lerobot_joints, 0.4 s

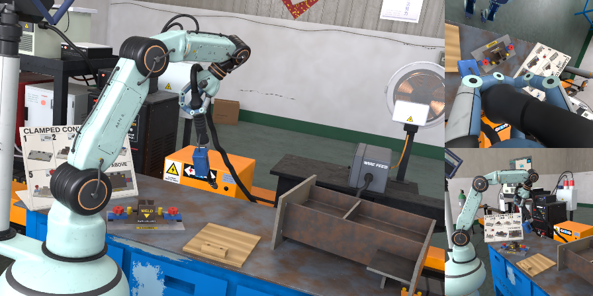R joints 24 17 70 27 113 -93, 419 -71 1330, -21 52 -83, 33 84 44, 3, tips 0 -15 131, 5 -5 133, -5 -4 134. Torso joints 322. Base. Camera -948 -694 1624, 91 32 -26, 36 -93 13
{"j1.pos": 24.0, "j2.pos": 17.4, "j3.pos": 69.8, "j4.pos": 26.5, "j5.pos": 113.0, "j6.pos": -93.0, "grip.pos": 2, "thumb_x.pos": 0.0, "thumb_y.pos": -15.1, "thumb_z.pos": 131.1, "index_x.pos": 5.1, "index_y.pos": -4.6, "index_z.pos": 133.0, "middle_x.pos": -4.5, "middle_y.pos": -3.5, "middle_z.pos": 133.5, "t1.pos": 321.9, "forward.pos": 0.0, "left.pos": 0.0, "turn_left.pos": 0.0}

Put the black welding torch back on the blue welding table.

{"j1.pos": 23.9, "j2.pos": 15.6, "j3.pos": 70.8, "j4.pos": 25.8, "j5.pos": 111.2, "j6.pos": -94.0, "grip.pos": 10, "thumb_x.pos": 0.0, "thumb_y.pos": -3.7, "thumb_z.pos": 122.8, "index_x.pos": -17.9, "index_y.pos": -10.9, "index_z.pos": 112.2, "middle_x.pos": 18.3, "middle_y.pos": -10.7, "middle_z.pos": 112.7, "t1.pos": 322.4, "forward.pos": 7.8, "left.pos": 5.5, "turn_left.pos": 0.1}
